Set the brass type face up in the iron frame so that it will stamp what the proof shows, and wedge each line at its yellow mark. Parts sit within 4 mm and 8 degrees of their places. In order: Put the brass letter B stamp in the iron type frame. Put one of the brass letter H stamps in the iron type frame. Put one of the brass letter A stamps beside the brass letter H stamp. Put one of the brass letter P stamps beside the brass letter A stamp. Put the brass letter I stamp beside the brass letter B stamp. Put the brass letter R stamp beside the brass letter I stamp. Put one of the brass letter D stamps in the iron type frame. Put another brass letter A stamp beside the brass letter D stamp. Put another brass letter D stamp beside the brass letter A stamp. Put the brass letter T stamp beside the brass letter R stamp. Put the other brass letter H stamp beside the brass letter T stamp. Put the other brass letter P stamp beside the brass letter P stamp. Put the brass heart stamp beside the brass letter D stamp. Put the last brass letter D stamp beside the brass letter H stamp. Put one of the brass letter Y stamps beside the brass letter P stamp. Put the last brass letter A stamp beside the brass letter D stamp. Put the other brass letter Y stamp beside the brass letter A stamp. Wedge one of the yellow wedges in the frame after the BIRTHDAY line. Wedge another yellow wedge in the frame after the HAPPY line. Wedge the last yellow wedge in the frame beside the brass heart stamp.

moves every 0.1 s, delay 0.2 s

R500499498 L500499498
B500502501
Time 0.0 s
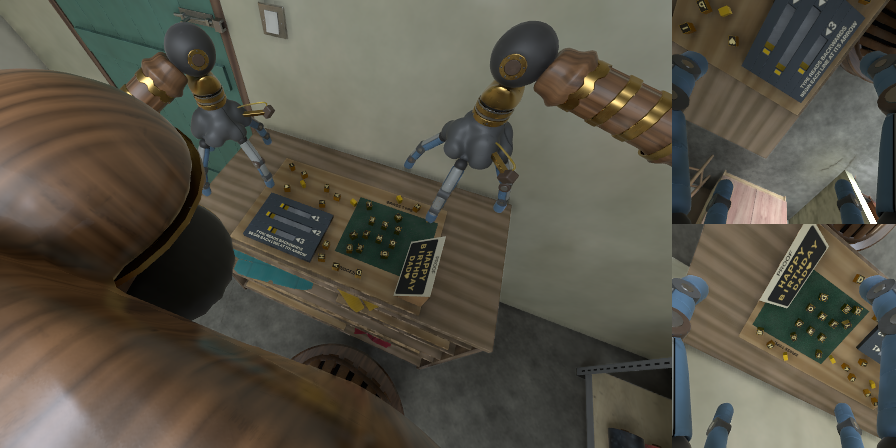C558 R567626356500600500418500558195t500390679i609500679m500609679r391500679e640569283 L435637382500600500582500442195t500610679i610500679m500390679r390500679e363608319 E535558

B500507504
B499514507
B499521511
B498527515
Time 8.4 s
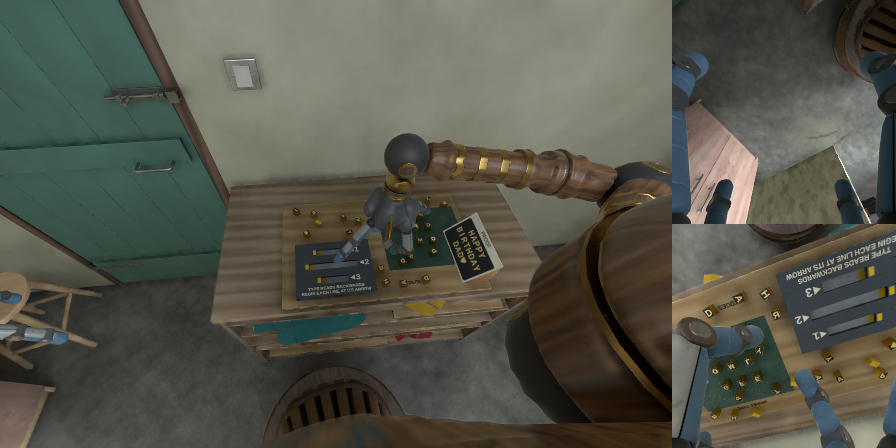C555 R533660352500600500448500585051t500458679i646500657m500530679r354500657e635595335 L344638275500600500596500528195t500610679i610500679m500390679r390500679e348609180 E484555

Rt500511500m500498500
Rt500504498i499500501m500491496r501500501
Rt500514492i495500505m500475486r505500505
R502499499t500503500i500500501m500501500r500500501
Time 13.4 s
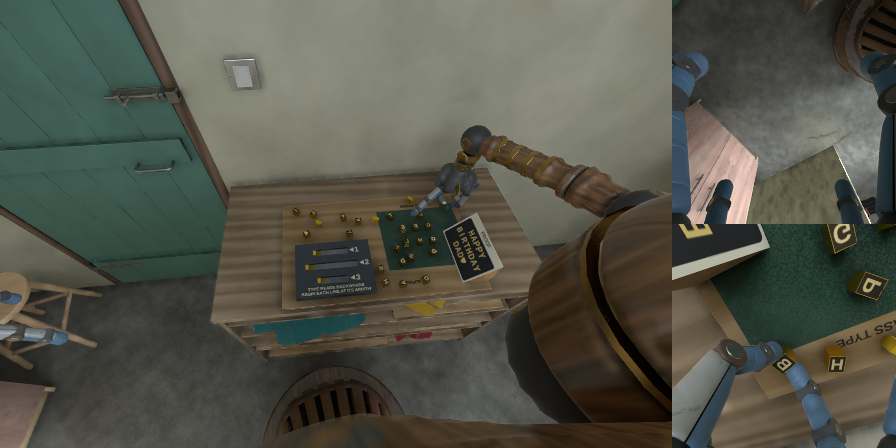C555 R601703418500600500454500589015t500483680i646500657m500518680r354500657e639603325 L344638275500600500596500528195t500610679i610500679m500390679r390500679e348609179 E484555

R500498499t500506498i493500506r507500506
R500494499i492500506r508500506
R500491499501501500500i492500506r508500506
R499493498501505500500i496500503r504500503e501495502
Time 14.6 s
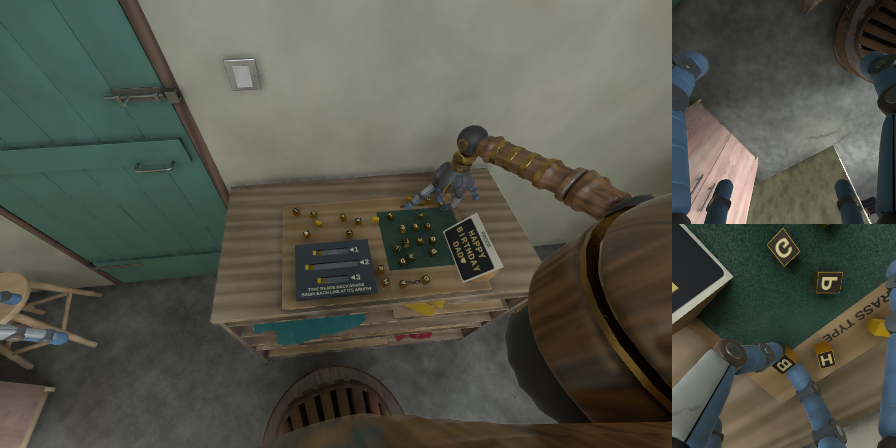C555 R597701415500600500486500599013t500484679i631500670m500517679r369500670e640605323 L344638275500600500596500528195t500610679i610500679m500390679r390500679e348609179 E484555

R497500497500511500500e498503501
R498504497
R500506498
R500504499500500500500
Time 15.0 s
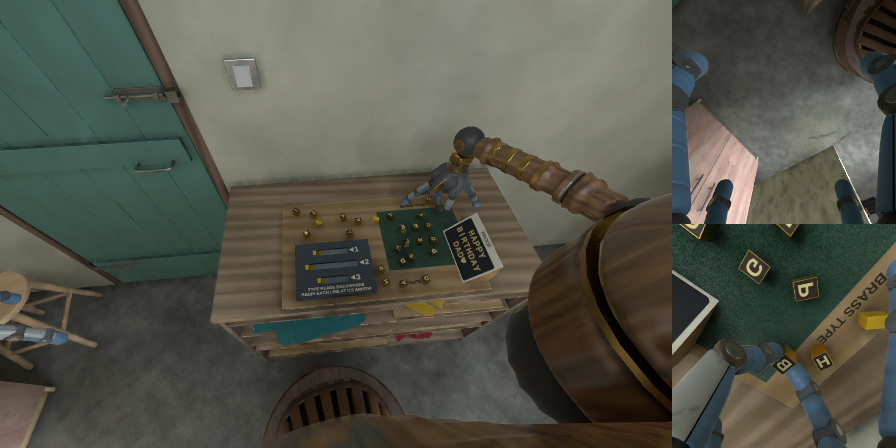C555 R595701414501600500505500600013t500484679i631500670m500517679r369500670e640606323 L344638275500600500596500528195t500610679i610500679m500390679r390500679e348609179 E484555

hold
hold
R501499499
hold
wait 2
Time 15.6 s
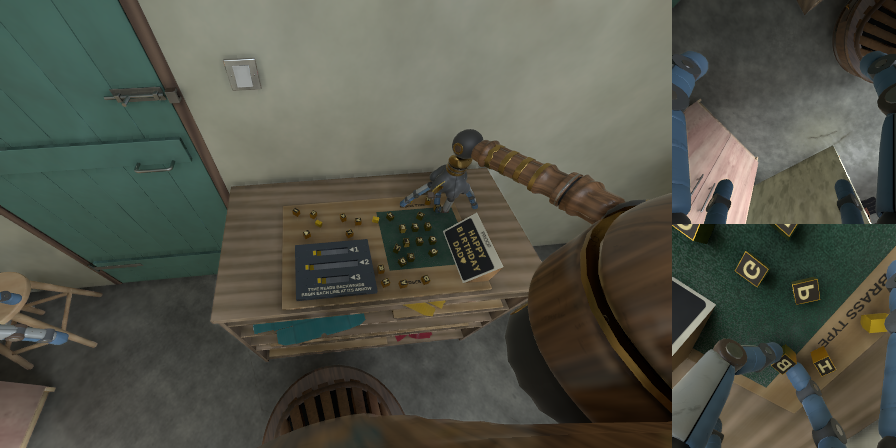C555 R595703413501600500505500600013t500484679i631500670m500517679r369500670e639607323 L344638275500600500596500528195t500610679i610500679m500390679r390500679e348609179 E484555

hold
R501499499
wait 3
R500500499t500503498m500496498
Rt500501500m500499500
Rt500499500m500501500
R500497499t500498500m500502500
R500493499t500497499m500502499
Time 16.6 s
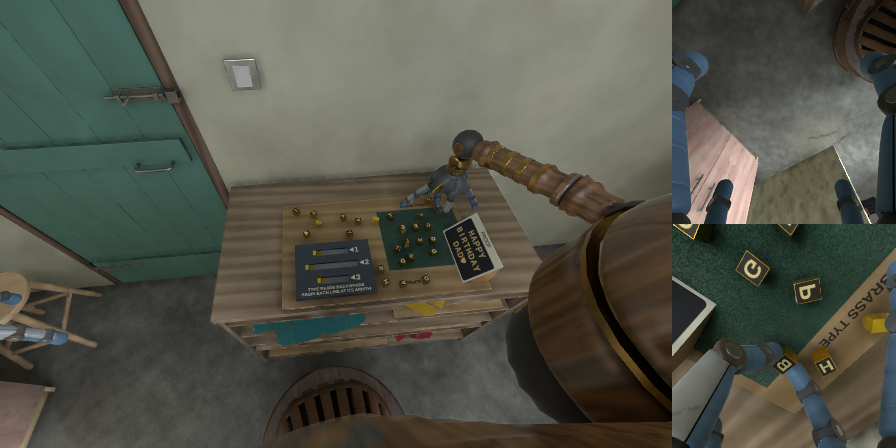C555 R595703413501600500505500600014t500484679i631500670m500518679r369500670e639607323 L344638275500600500596500528195t500610679i610500679m500390679r390500679e348609179 E484555

R500489499500498500500t500497500m500503500
R500492499500486500500t500494500i506500496m500505500r494500496
R500497500500473500500i511500492m500503500r489500492e501490505
R500499500500463500500i511500491r489500491
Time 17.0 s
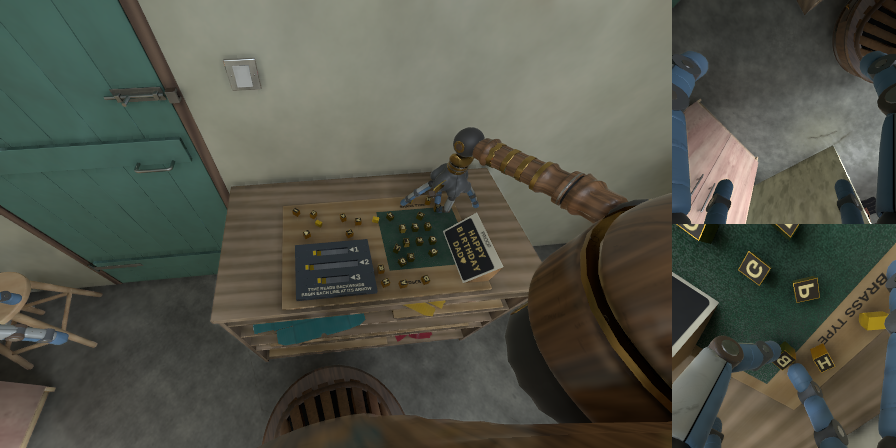C555 R595700413501600500503500600019t500481679i631500670m500520679r369500670e640606322 L344638275500600500596500528195t500610679i610500679m500390679r390500679e348609179 E484555

R500499499500456500500i508500493r492500493
R500499499500454500500i505500496r495500496e501487506
R500499499500455500500i505500496r495500496
R501499499500460500500t500501500
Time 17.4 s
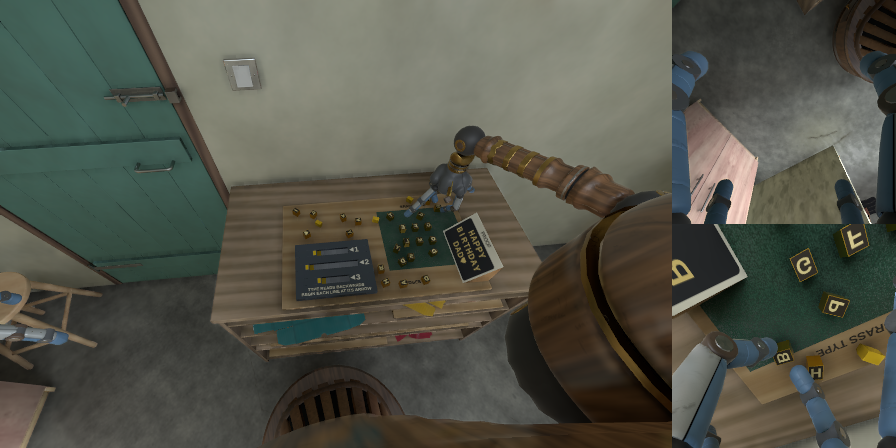C555 R595700414501600500460500592027t500476679i640500663m500523679r360500663e641602324 L344638275500600500596500528195t500610679i610500679m500390679r390500679e348609179 E484555

R500498499500466500500i505500496r495500496e500491505
R500489500500475500500
R501481499500483500500
R501485499500485500500i502500498r498500498
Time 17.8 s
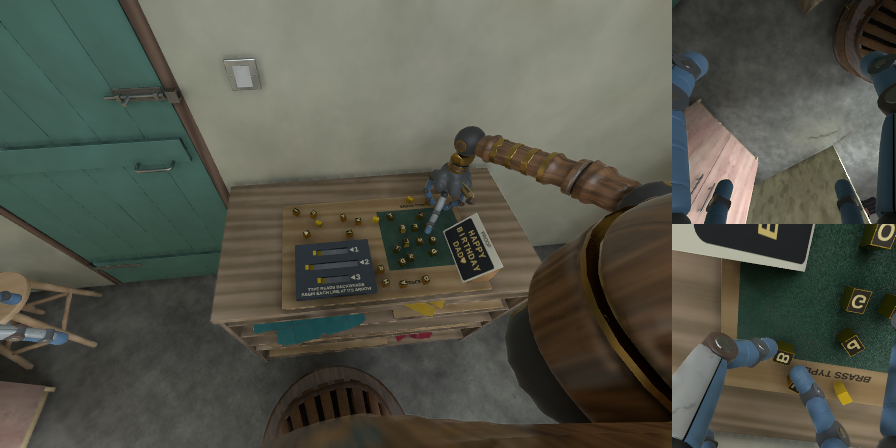C555 R595700413500600501410500543026t500477679i644500660m500523679r356500660e642597326 L344638275500600500596500528195t500610679i610500679m500390679r390500679e348609179 E484555

R500494499500483500500
R500505499499484500500i503500497r497500497
R500511500499487500500
R500508500500493500500
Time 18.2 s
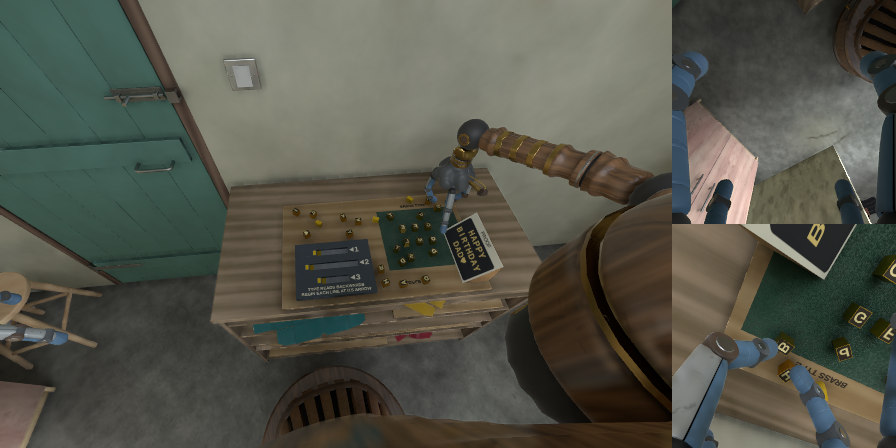C555 R595694414500600501401500517026t500477679i644500660m500523679r356500660e643593326 L344638275500600500596500528195t500610679i610500679m500390679r390500679e348609179 E484555

R501502499e499499502
Re500497501
hold
R500500499
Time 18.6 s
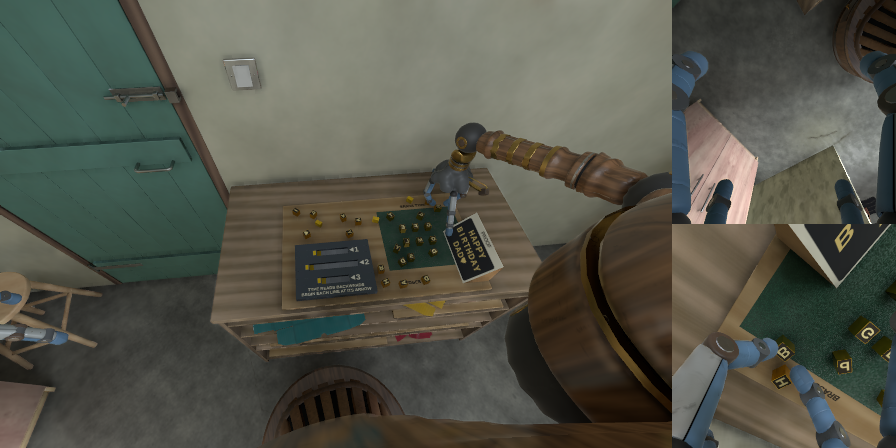C555 R595698413501600500400501505026t500477679i644500660m500523679r356500660e642593327 L344638275500600500596500528195t500610679i610500679m500390679r390500679e348609179 E484555

R500507500500499501500
R501512500t500504500i502500498m500497500r498500498
R501512499t500506500m500494500
R501508499t500506500
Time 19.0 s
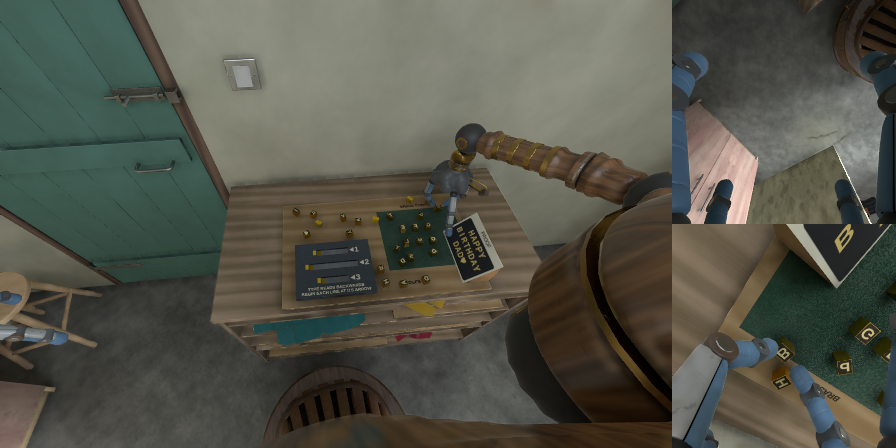C555 R595699414500600500400500504026t500477679i644500660m500523679r356500660e642594327 L344638275500600500596500528195t500610679i610500679m500390679r390500679e348609179 E484555

R500504498i503500497m500494499r497500497
R500501498t500503498i503500497m500495497r497500497
Rt500505497i499500500m500493496r501500500
Ri498500502r502500502
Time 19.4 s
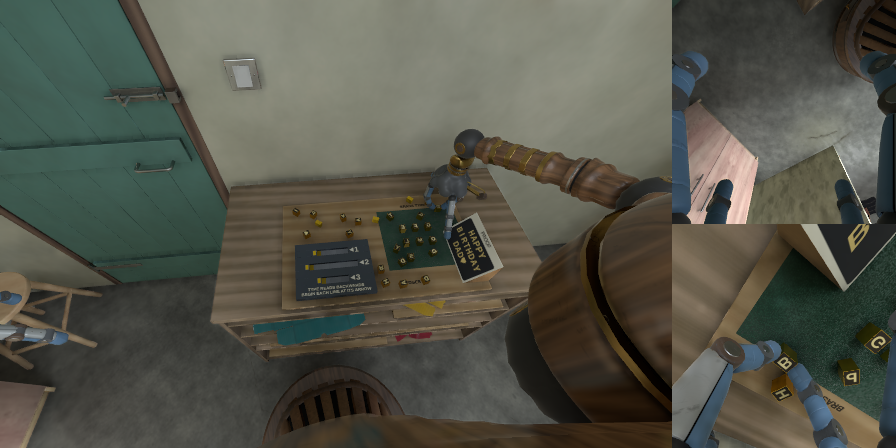C555 R595703414500600500400500504019t500482680i643500661m500520680r358500661e641597327 L344638275500600500596500528195t500610679i610500679m500390679r390500679e348609179 E484555

R500499499i497500502m500494497r503500502
R500495499i499500501r501500501
R499490499500501500500
R495481495500505500500
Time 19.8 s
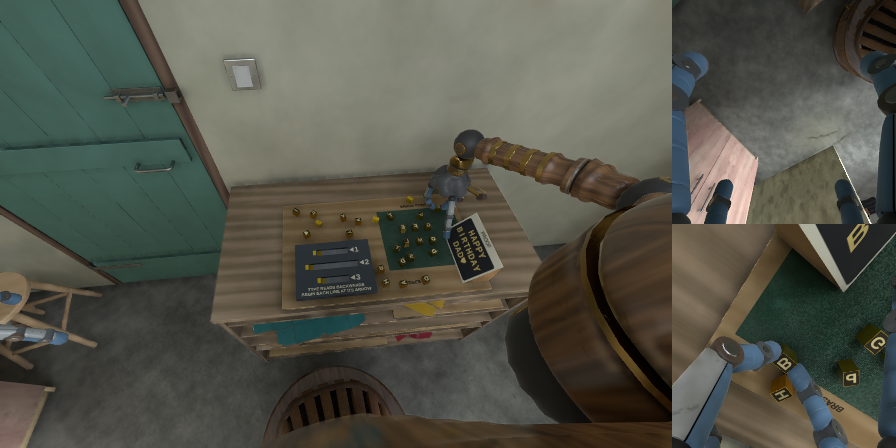C555 R595703414500600500400500504018t500482679i638500665m500519679r362500665e641597327 L344638275500600500596500528195t500610679i610500679m500390679r390500679e348609179 E484555

R488474490500510500500e505487499
R479474484500515500500i499500500r501500500e505488499
R471480479500517500500e503495498
R465487475500517500500e500502499
